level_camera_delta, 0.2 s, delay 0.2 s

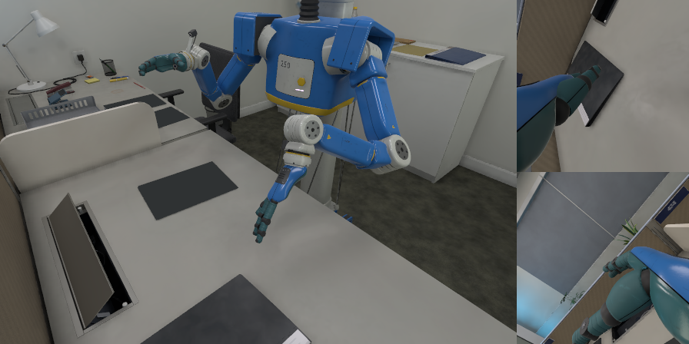R -296 260 950, 18 -7 -98, -98 5 -18, 96, tips 15 -12 123, 21 106 124, 4 106 125. L 71 531 568, 31 94 -15, 76 -15 63, 30, tips 55 -104 75, 27 -143 97, 5 -153 102. Camera 669, -1 57 82, 100 2 0

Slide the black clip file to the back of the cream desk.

R500500500 L503499505501500500501t500500500i500500500m500500500
